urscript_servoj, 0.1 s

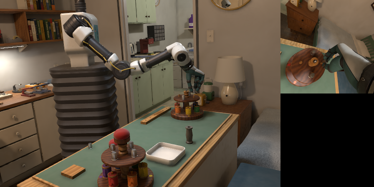R joints 40 2 74 25 -84 -36, 625 -166 159, -1 0 -100, 78 62 0, 12, tips 16 31 125, 24 58 126, 6 59 125, -10 42 59, -21 41 53. Torso joints 446. Base. Camera 485 -1511 479, -11 97 -24, 99 9 -7
servoj([0.6901, 0.0430, 1.2934, 0.4417, -1.4579, -0.6216])
rq_move(222)
set_thumb([0.016, 0.031, 0.125])
set_index([0.024, 0.058, 0.126])
set_middle([0.006, 0.059, 0.125])
set_ring([-0.010, 0.042, 0.059])
set_little([-0.021, 0.041, 0.053])
set_torso([0.446])
set_base([0.000, 0.000, 0.0000])

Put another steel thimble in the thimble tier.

servoj([0.6880, 0.0428, 1.2886, 0.4419, -1.4513, -0.6242])
rq_move(255)
set_thumb([0.016, 0.038, 0.123])
set_index([0.023, 0.054, 0.125])
set_middle([0.006, 0.056, 0.124])
set_ring([-0.010, 0.042, 0.058])
